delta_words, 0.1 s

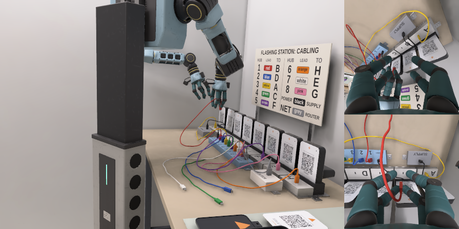R 248 218 1525, -4 100 6, -23 -7 97, 17, tips 19 -17 131, 19 17 131, -19 7 131, -19 -10 131. L 185 181 1621, 40 87 -27, 56 0 83, 39, tips 19 27 131, 19 -28 131, -19 -28 132, -19 27 131. Base. Camera 407, 1 18 98, 100 -3 0

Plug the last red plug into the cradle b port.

R right 12 up 3 away 10 tipnear 3 cw 3 tipright 2t500501500i500500500m500461468r500539471 L right 0 open 1t500500500i500500500m500500500r500500500 B500500500
